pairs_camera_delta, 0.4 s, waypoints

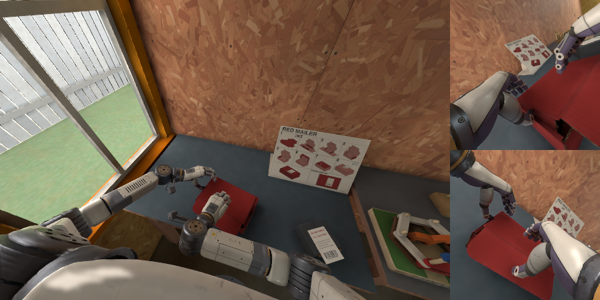R -35 246 643, 14 46 88, 41 -83 37, 78, tips 15 0 124, 21 93 125, 4 93 125, -13 94 122, -28 95 107. L -79 167 747, 55 62 57, -76 64 4, 51, tips 14 -15 121, 21 -80 126, 4 -81 125, -13 -81 122, -27 -83 109. Camera 749, 0 -70 -72

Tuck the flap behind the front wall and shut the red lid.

R: position x=-1 y=+21 z=+23 grip=+1 thumb thumb_x=-1 thumb_y=-1 thumb_z=+0 index index_x=+0 index_y=+1 index_z=+0 middle middle_x=+0 middle_y=+0 middle_z=+0 ring ring_x=+0 ring_y=+0 ring_z=+0 little little_x=+0 little_y=+0 little_z=+0 | L: position x=+0 y=+5 z=+5 rotation rx=+0.0 ry=+0.2 rz=+0.0 grip=+12 thumb thumb_x=-4 thumb_y=+12 thumb_z=+1 index index_x=+0 index_y=+0 index_z=+0 middle middle_x=+0 middle_y=+0 middle_z=+0 ring ring_x=+0 ring_y=+0 ring_z=+0 little little_x=+0 little_y=+1 little_z=+0
